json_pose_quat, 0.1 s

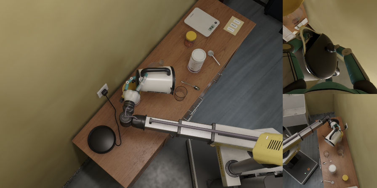R 487 640 331, 95 -28 -10, 19 30 94, 92, tips 0 -71 145, 2 5 145, -77 38 144. Camera -104 641 1721, 34 -2 -94, -10 -99 -2
{"arm": {"position": [0.487, 0.640, 0.331], "rotation": [0.598, 0.510, 0.539, 0.303], "gripper": 0.092, "thumb": [0.000, -0.071, 0.145], "index": [0.002, 0.005, 0.145], "middle": [-0.077, 0.038, 0.144]}}

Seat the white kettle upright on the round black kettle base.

{"arm": {"position": [0.487, 0.641, 0.337], "rotation": [0.618, 0.485, 0.551, 0.281], "gripper": 0.076, "thumb": [0.000, -0.026, 0.142], "index": [-0.029, -0.017, 0.113], "middle": [-0.019, 0.011, 0.147]}}
